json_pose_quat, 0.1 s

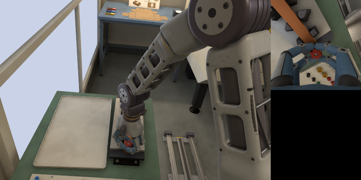R 531 -348 888, -1 -1 -100, -82 58 0, 0, tips 19 -10 130, 18 5 131, -18 12 130, -18 -4 130. Base. Camera 577 201 1518, -7 -83 -56, -99 2 10
{"arm": {"position": [0.531, -0.348, 0.888], "rotation": [0.004, 0.460, -0.888, 0.002], "gripper": 0.000, "thumb": [0.019, -0.010, 0.130], "index": [0.018, 0.005, 0.131], "middle": [-0.018, 0.012, 0.130], "ring": [-0.018, -0.004, 0.130]}, "base": [0.000, 0.000, 0.000]}

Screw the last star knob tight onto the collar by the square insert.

{"arm": {"position": [0.531, -0.350, 0.888], "rotation": [0.004, 0.479, -0.878, 0.002], "thumb": [0.019, -0.012, 0.130], "index": [0.018, 0.005, 0.130], "middle": [-0.018, 0.013, 0.129], "ring": [-0.018, -0.005, 0.129]}}
